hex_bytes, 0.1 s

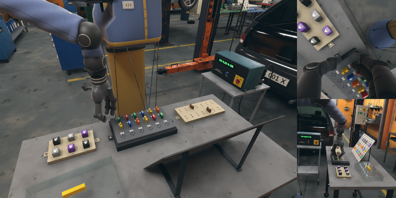R -192 513 609, 3 100 2, 28 -3 96, 29, tips 0 -26 176, 15 25 178, -15 25 178. Base. Camera 620, 0 57 82, 100 0 0

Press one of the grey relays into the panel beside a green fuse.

8A378A80280E7F6700D02800800800800800800800800800800800800
